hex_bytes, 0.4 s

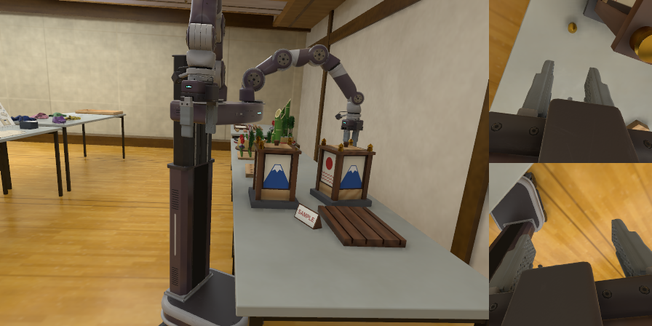R -111 93 777, 0 100 0, -45 0 -89, 94. L 531 207 1461, 1 100 0, -92 1 -40, 39. Base. Camera 443, 1 22 98, 100 -5 0

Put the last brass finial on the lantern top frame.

80B7FE8028008008000007F980FA1A800800800899800800800
